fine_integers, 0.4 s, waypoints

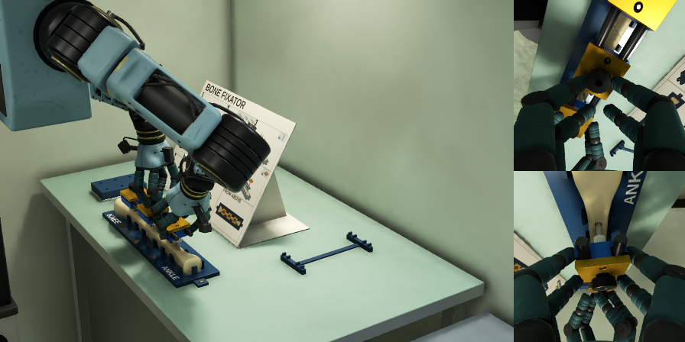R 301 -26 89, -4 59 -81, -100 -1 5, 48, tips 18 -31 131, 19 34 131, -19 29 130, -19 -28 130. L 304 58 113, 5 -7 -100, 89 46 1, 21, tips 18 18 131, 19 -19 131, -19 -12 129, -19 13 129. Base. Camera -315 -1367 795, 48 79 -37, 85 -52 0
30075,-2633,8942,-18674,18866,6616,4826,1822,-3086,13061,1857,3360,13102,-1857,2879,13033,-1857,-2760,13009,30395,5760,11323,15875,26259,-508,2126,1830,1820,13105,1857,-1926,13148,-1857,-1194,12908,-1857,1284,12942,0,0,0

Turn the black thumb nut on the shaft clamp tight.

30093,-2630,8904,-18682,18856,6568,3311,1828,-2776,13007,1857,2372,12901,-1857,2856,13088,-1857,-2499,12978,28693,5827,11325,27098,14946,-1092,577,1831,1417,13005,1857,-1135,12921,-1857,-1284,12956,-1857,1346,12965,1,1,1
